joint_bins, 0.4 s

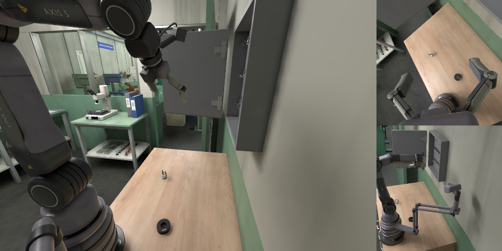R joints 49 -13 110 43 78 109, 267 -103 547, 58 35 -74, 32 -93 -18, 92. Camera 42 -431 607, 63 69 -35, 74 -67 0

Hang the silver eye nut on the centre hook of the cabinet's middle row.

98 140 141 133 120 104 255
